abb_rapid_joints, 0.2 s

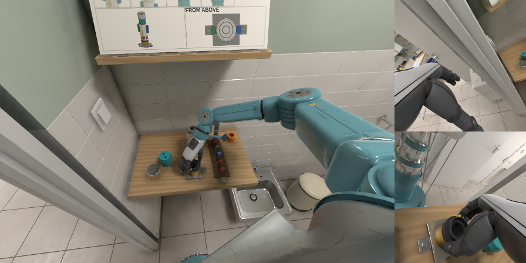R joints 78 44 -101 82 121 -56 -84, 437 -187 54, -2 -1 -100, -27 96 0, 54, tips 16 12 125, 21 81 125, 4 80 125. L joints 132 72 -60 131 111 -112 63, 284 293 509, 0 0 -100, -100 0 0, 96, tips 15 12 123, 21 -106 124, 4 -106 125. Torso joints 347. Base. Head -28 45. Camera 126 -38 605, 62 -33 -71, -47 -88 0
T_ROB_R: MoveAbsJ [77.9,43.8,-101.1,82.5,120.6,-55.9,-84.2], vmax, fine, tool0;
T_ROB_R: g_MoveTo 53.6;
T_ROB_R: Set_thumb [16.1,12.0,124.5];
T_ROB_R: Set_index [21.3,80.8,125.3];
T_ROB_R: Set_middle [4.3,80.5,125.4];
T_ROB_L: MoveAbsJ [132.5,72.4,-59.5,130.9,111.0,-112.5,62.7], vmax, fine, tool0;
T_ROB_L: g_MoveTo 96.0;
T_ROB_L: Set_thumb [15.2,12.0,123.1];
T_ROB_L: Set_index [21.2,-105.7,124.2];
T_ROB_L: Set_middle [4.1,-106.2,125.3];
Set_torso [346.6];
Set_base [0.0,0.0,0.0];
Set_head [-28.3,45.2];

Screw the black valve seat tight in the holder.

T_ROB_R: MoveAbsJ [80.7,50.4,-107.5,93.9,112.5,-35.8,-57.8], vmax, fine, tool0;
T_ROB_R: g_MoveTo 39.0;
T_ROB_R: Set_thumb [15.2,17.1,124.1];
T_ROB_R: Set_index [20.4,73.9,124.8];
T_ROB_R: Set_middle [4.3,75.8,124.2];
T_ROB_L: MoveAbsJ [132.3,72.3,-59.7,130.9,110.8,-112.4,62.7], vmax, fine, tool0;
Set_base [-0.2,0.1,0.0];
Set_head [-28.2,45.1];
